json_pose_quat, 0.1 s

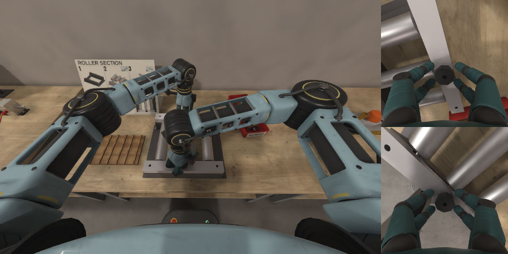R 307 27 123, 0 0 -100, 71 -71 0, 36, tips 19 -26 131, 19 26 131, -19 26 131, -19 -26 131. L 563 24 122, 0 0 -100, 96 -29 0, 37, tips 18 26 131, 19 -26 131, -19 -26 131, -19 27 131. Base. Head 0 53. Camera 129 0 583, 60 0 -80, 0 -100 0
{"right": {"position": [0.307, 0.027, 0.123], "rotation": [0.000, -0.924, -0.383, 0.002], "gripper": 0.036, "thumb": [0.019, -0.026, 0.131], "index": [0.019, 0.026, 0.131], "middle": [-0.019, 0.026, 0.131], "ring": [-0.019, -0.026, 0.131]}, "left": {"position": [0.563, 0.024, 0.122], "rotation": [0.001, -0.803, -0.595, 0.000], "gripper": 0.037, "thumb": [0.018, 0.026, 0.131], "index": [0.019, -0.026, 0.131], "middle": [-0.019, -0.026, 0.131], "ring": [-0.019, 0.027, 0.131]}, "base": [0.000, 0.000, 0.000], "head": [-0.001, 0.918]}

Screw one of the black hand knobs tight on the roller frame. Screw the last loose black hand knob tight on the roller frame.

{"right": {"rotation": [0.000, -0.746, -0.666, 0.003], "index": [0.019, 0.027, 0.131], "middle": [-0.019, 0.027, 0.131], "ring": [-0.019, -0.027, 0.131]}, "left": {"rotation": [0.001, -0.560, -0.828, 0.001], "thumb": [0.018, 0.027, 0.131], "middle": [-0.019, -0.027, 0.131]}}
